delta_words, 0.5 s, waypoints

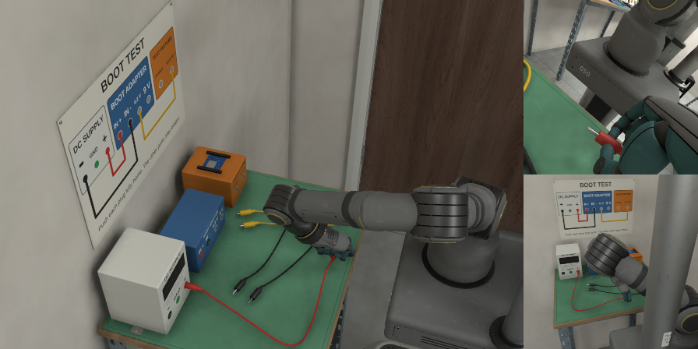R 141 1038 881, 2 98 22, 97 3 -25, 1, tips 14 30 89, 15 48 91, 5 38 53. Base. Camera 1061, -1 67 74, 100 1 0

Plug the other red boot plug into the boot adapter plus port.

R left 83 up 25 near 14 tipnear 1 ccw 33 tipleft 11 close 1t504521488i505481486m500500499
